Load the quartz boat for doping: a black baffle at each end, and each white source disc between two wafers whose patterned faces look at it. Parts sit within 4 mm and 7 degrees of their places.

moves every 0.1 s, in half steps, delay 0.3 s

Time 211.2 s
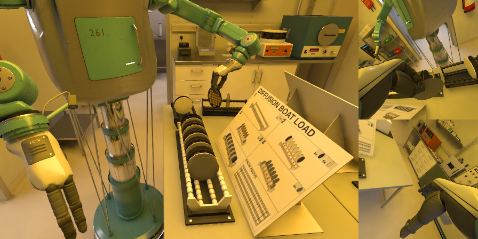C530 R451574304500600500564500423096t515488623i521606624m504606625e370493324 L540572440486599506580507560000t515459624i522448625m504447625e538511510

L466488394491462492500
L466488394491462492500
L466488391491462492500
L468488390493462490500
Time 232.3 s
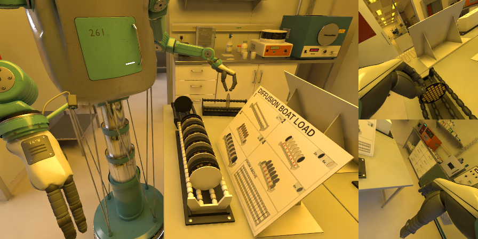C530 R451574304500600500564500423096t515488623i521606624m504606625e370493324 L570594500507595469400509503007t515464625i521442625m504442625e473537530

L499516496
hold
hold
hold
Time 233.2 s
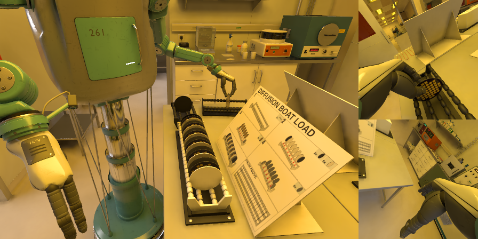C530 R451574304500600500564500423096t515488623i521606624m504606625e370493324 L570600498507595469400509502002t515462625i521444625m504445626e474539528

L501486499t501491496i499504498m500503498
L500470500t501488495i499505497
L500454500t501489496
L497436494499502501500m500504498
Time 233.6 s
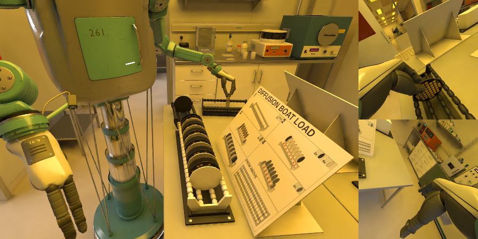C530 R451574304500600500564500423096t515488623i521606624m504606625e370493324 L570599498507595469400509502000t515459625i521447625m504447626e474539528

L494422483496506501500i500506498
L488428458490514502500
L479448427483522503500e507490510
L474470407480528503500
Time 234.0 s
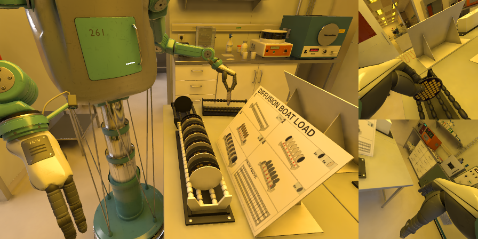C530 R451574304500600500564500423096t515488623i521606624m504606625e370493324 L570588497507595468400508503000t515458624i521446625m504447625e473535532

L472484397480532503500
L472490397483532506500
L473492396486530506500
L475492394490530504500
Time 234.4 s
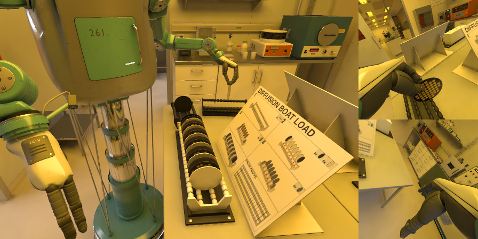C530 R451574304500600500564500423096t515488623i521606624m504606625e370493324 L565578480499590457402508519000t515458624i521447625m504447625e476534533

L473492393493530504500
L472490394494530503500
L472490394496530501500
L472490394500530500500
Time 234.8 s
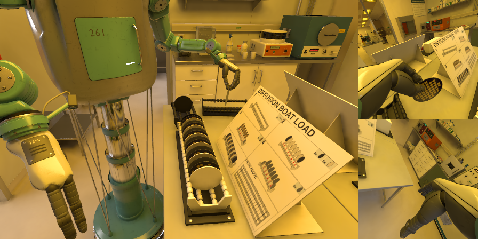C530 R451574304500600500564500423096t515488623i521606624m504606625e370493324 L559576456485586451409507541000t515458624i521447625m504447625e486537530

L472488394501528499500
L472488394503528497500
L471488393503528494500
L471486393504528493500e557520424
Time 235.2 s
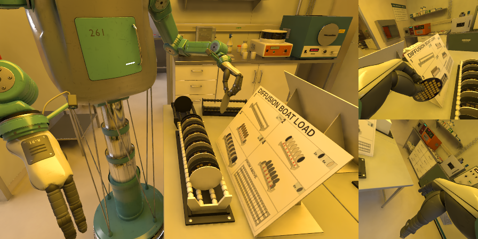C530 R451574304500600500564500423096t515488623i521606624m504606625e370493324 L552574433473585455420507560000t515458624i521447625m504447625e499540522

L468486393506528491500e553520415
L466486391507528490500e549518408
L466486394507526487500
L464484394507526487500
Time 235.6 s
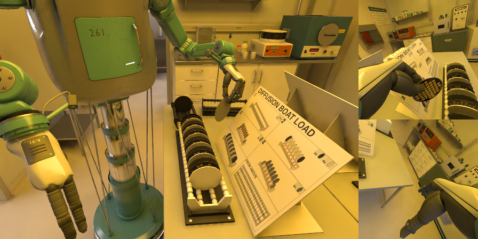C530 R451574304500600500564500423096t515488623i521606624m504606625e370493324 L546571410468588464435508576000t515458624i521447625m504447625e513544506

L461486394507528484500
L461486394508528480500
L459486396508526477500t500491497
L458486397507526476500
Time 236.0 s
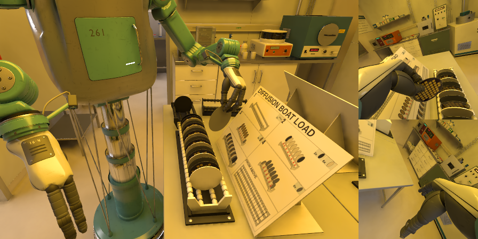C530 R451574304500600500564500423096t515488623i521606624m504606625e370493324 L538568387470592476453507588000t515458624i521447625m504447625e521546483

L456490399505526474500
L455500403504526473500
L455516409503526472500
L467546428501520476500
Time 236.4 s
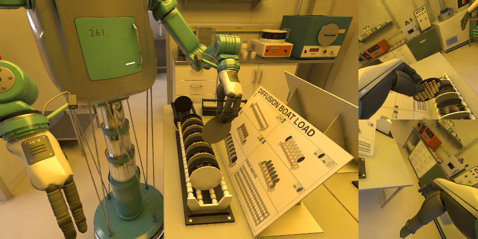C530 R451574304500600500564500423096t515488623i521606624m504606625e370493324 L530566365483598487474508596000t515458624i521447625m504447625e523543459

L481580459500510486500
L491594486499504496500
L497586500
L500564503
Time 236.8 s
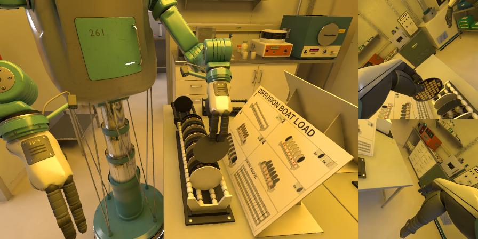C530 R451574304500600500564500423096t515488623i521606624m504606625e370493324 L522573347500600492491508599000t515458624i521447625m504447625e518541445

L501542501
L501522501
L500508500
hold
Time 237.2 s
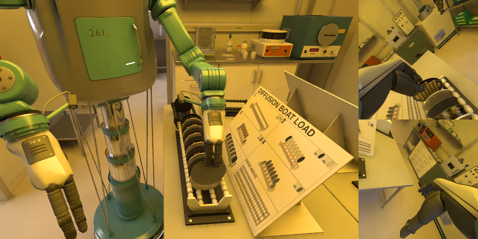C530 R451574304500600500564500423096t515488623i521606624m504606625e370493324 L522589346500600492493508599000t515458624i521447625m504447625e515544446

hold
hold
L500510503503502500500
L499518504504504499500
L499520501503504500500
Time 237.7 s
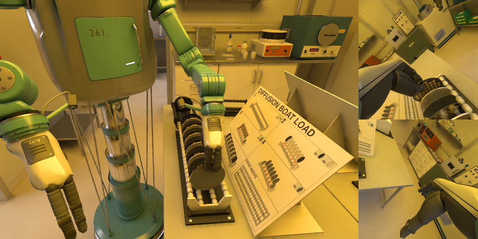C530 R451574304500600500564500423096t515488623i521606624m504606625e370493324 L522590346500600491492509599000t515458624i521447625m504447625e514544446

L500520500503502500500
L500518497510500501500
L500516494521500501500
L500512494527500501500
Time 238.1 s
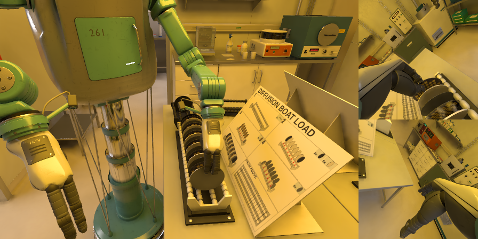C530 R451574304500600500564500423096t515488623i521606624m504606625e370493324 L522594347500600494495506600000t515458624i521447625m504447625e514544445

L500508494527500501500
L500504497517500500500
hold
hold
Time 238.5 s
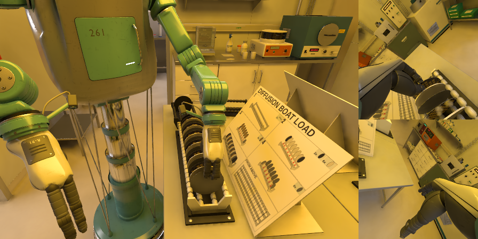C530 R451574304500600500564500423096t515488623i521606624m504606625e370493324 L522597346499600509495491599000t515458624i521447625m504447625e513539435

hold
hold
Lt500495499i500503499m500502499
Lt500499500i500501500m500501500
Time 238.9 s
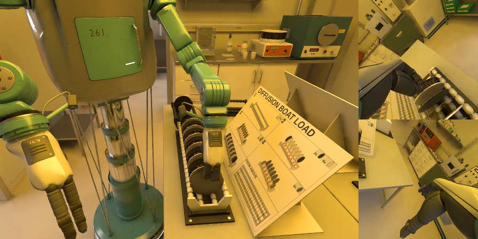C530 R451574304500600500564500423096t515488623i521606624m504606625e370493324 L522598346499599514495486599000t515458624i521447625m504447625e512538434

Lt500501500i500499500m500499500
Lt500501500i500498500m500498500
Lt500502500i500497500m500497500
Lt500503500i500497500m500497500
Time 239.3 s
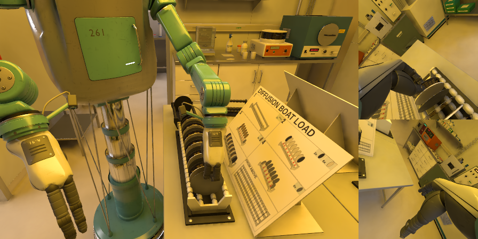C530 R451574304500600500564500423096t515488623i521606624m504606625e370493324 L522598346499599514495486599000t515460625i521446625m504447625e512538434

Lt500504499i500497500m500497500
Li500499500
Lt500504500
Lt500505501
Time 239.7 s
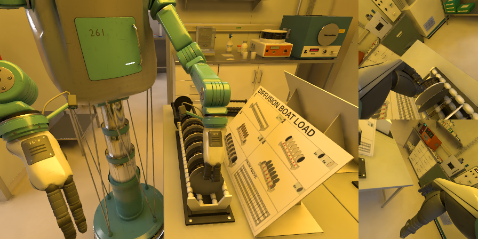C530 R451574304500600500564500423096t515488623i521606624m504606625e370493324 L522598346499599514495486599003t515461624i521443625m504443625e512538434

hold
L500502500t500505501
L501502499t500506501
L501500499
L500494500
L499486501t499504501
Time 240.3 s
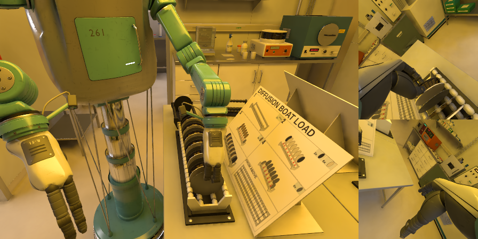C530 R451574304500600500564500423096t515488623i521606624m504606625e370493324 L522598346499599514495486599005t515463624i521443625m504442625e512537433

L500470503
L500452506
L503434520499500504500t500501501
L505424544497500509500t501498500
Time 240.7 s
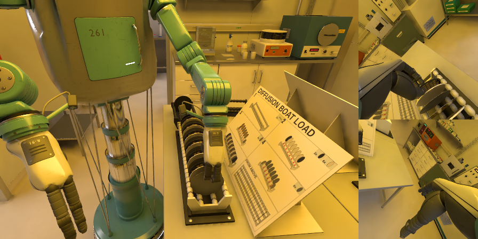C530 R451574304500600500564500423096t515488623i521606624m504606625e370493324 L522595346499599514495486599008t515466624i521443625m504442625e513537434

L506428571497500511500i500499500
L507440590497498514500
L508458600496498516500
L508472606496498518500
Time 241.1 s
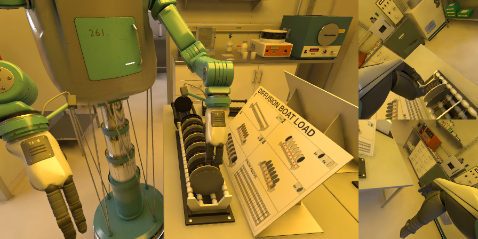C530 R451574304500600500564500423096t515488623i521606624m504606625e370493324 L522581352496599512495488599009t515466625i521443625m504442625e520539444

L508482609496498518500
L510488610496498518500
L510494610496498518500
L508498612496498518500
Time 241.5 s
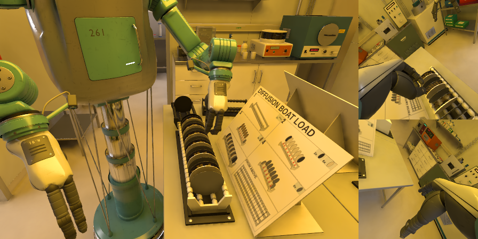C530 R451574304500600500564500423096t515488623i521606624m504606625e370493324 L523572374485598508495491599008t515465624i521442625m504442625e525543466

L508500612495498520500
L508504612495498520500
L510508610496498518500
L510510610495498517500e471462609
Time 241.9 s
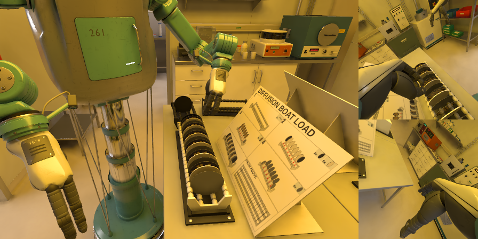C530 R451574304500600500564500423096t515488623i521606624m504606625e370493324 L524571398472596503494495600008t515465624i521442625m504442625e525540492

L508512609495496517500e460464598
L507514610497496517500e453466585
L508518609497498517500e447474571
L508522609495498517500
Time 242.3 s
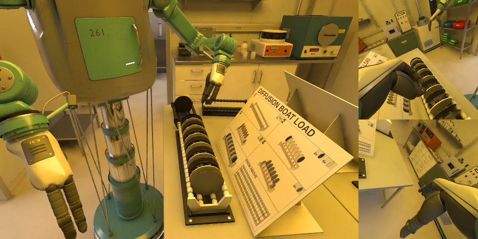C530 R451574304500600500564500423096t515488623i521606624m504606625e370493324 L526572422460592498492499600008t515465624i521442625m504442625e519533516

L508526609495496517500
L508528609496496518500
L508530609496496518500
L507532607497496517500
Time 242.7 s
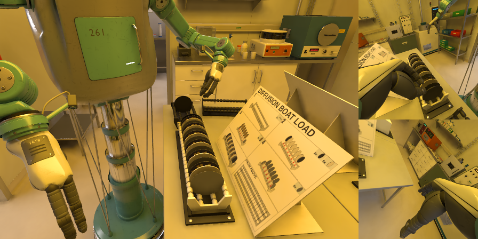C530 R451574304500600500564500423096t515488623i521606624m504606625e370493324 L527575445449586493490502599008t515465624i521442625m504442625e506528530

L505536606497498517500
L505540606496498518500
L500542595496496516500
L491542572499498513500
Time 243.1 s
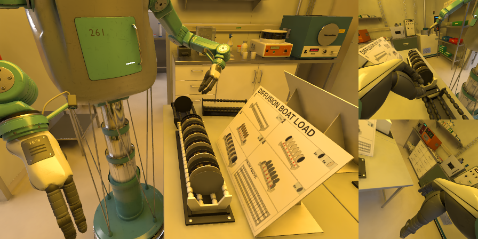C530 R451574304500600500564500423096t515488623i521606624m504606625e370493324 L528581469439578488486505599008t515465624i521442625m504442625e498527534

L484536545500500508500
L482526519
L487516504
L494508500
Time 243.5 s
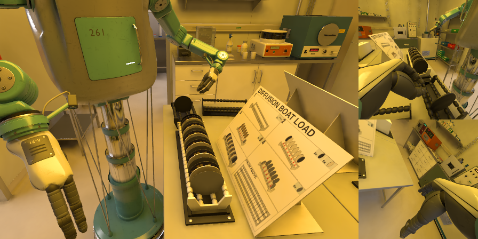C530 R451574304500600500564500423096t515488623i521606624m504606625e370493324 L527589486432571484483506598008t515465624i521442625m504442625e497528534

hold
L499502499
hold
L500500500
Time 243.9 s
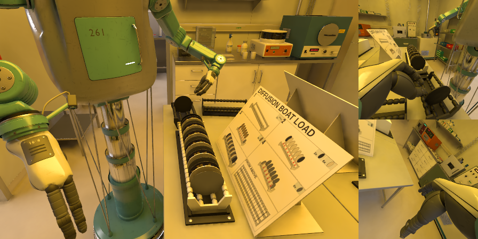C530 R451574304500600500564500423096t515488623i521606624m504606625e370493324 L525592488431571484483506598008t515465624i521442625m504442625e496529533

hold
L494506500
L482518496
L472528495
L466534495
L467532496
